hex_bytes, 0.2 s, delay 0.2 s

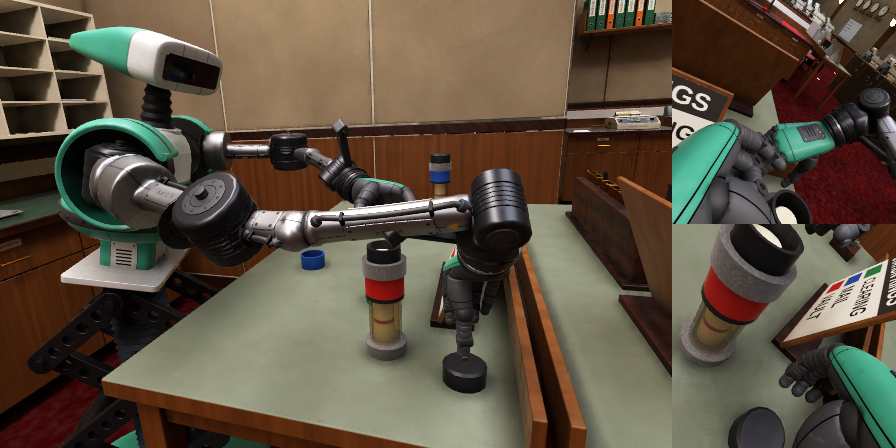R 148 297 488, -1 100 0, 13 0 99, 68, tips 15 5 124, 21 88 125, 4 89 125, -13 89 122, -27 89 109. L 66 172 591, -17 33 -93, -98 -2 18, 41, tips 15 -8 124, 15 -84 126, 7 -45 69, -10 -40 61, -22 -40 55. Base. Camera 1171, -2 27 96, 100 6 0

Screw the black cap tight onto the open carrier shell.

80080080080080080049D80080080080080080080080080080080080080080080063A7FB8377B476382B882800800800800800800800800800800801811800800800800800800
